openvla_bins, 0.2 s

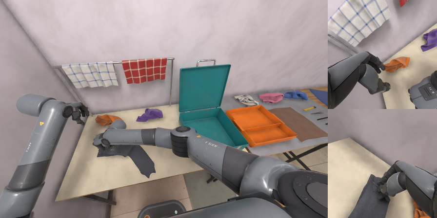R -367 239 670, -14 71 70, -99 -7 -13, 0, tips 15 36 125, 24 49 124, 6 50 126, -13 47 121. L -426 49 579, 0 70 71, 19 70 -69, 40, tips 17 -18 124, 26 -75 125, 6 -75 125, -15 -75 121. Base. Head -10 45. Camera 682, 0 -71 -71

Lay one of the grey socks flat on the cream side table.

123 129 129 128 128 128 1 128 128 128 128 128 128 128 128 128 128 128 128 128 128 128 128 128 128 107 128 128 128 128 128 128 128 128 128 128 128 128 128 128 128 128 128
